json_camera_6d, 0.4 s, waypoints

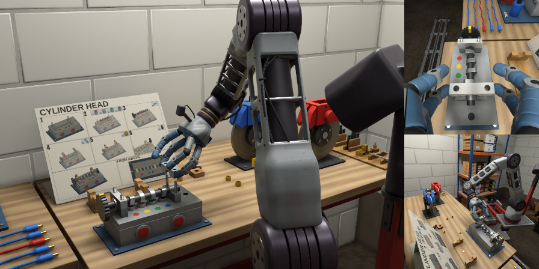R -91 77 1145, -65 74 -18, -53 -27 81, 66, tips 18 -41 146, 18 41 146, -18 42 147, -18 -42 147. Base. Camera 591, -1 -95 -30
{"arm": {"position": [-0.091, 0.077, 1.145], "rotation": [-0.548, -0.619, -0.563, -0.526, -0.269, 0.807], "gripper": 0.066, "thumb": [0.018, -0.041, 0.146], "index": [0.018, 0.041, 0.146], "middle": [-0.018, 0.042, 0.147], "ring": [-0.018, -0.042, 0.147]}, "base": [0.000, 0.000, 0.000]}

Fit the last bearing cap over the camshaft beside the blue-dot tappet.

{"arm": {"position": [-0.089, 0.092, 1.148], "rotation": [-0.551, -0.621, -0.558, -0.526, -0.261, 0.810], "gripper": 0.066, "thumb": [0.018, -0.041, 0.146], "index": [0.018, 0.041, 0.146], "middle": [-0.018, 0.034, 0.146], "ring": [-0.018, -0.035, 0.146]}, "base": [0.000, 0.000, 0.000]}
